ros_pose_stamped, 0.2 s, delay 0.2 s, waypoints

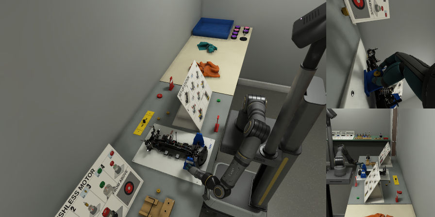R 299 346 47, 51 -56 -65, 79 1 61, 11, tips 11 20 104, 15 52 104, 6 37 60. Base. Camera 133 944 1066, 32 -66 -68, -92 -39 -6
pose: {position: {x: 0.2990, y: 0.3460, z: 0.0472}, orientation: {x: 0.704, y: 0.574, z: 0.020, w: 0.417}}
gripper: {position: 0.0114}
thumb: {thumb_x: 0.0113, thumb_y: 0.0202, thumb_z: 0.1043}
index: {index_x: 0.0151, index_y: 0.0518, index_z: 0.1038}
middle: {middle_x: 0.0056, middle_y: 0.0366, middle_z: 0.0604}
base: {forward: 0.0000, left: 0.0000, turn_left: 0.000}

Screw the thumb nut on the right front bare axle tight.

pose: {position: {x: 0.3006, y: 0.3404, z: 0.0461}, orientation: {x: 0.706, y: 0.572, z: 0.014, w: 0.417}}
gripper: {position: 0.0197}
thumb: {thumb_x: 0.0133, thumb_y: 0.0169, thumb_z: 0.1048}
index: {index_x: 0.0127, index_y: 0.0614, index_z: 0.1058}
middle: {middle_x: 0.0056, middle_y: 0.0365, middle_z: 0.0613}
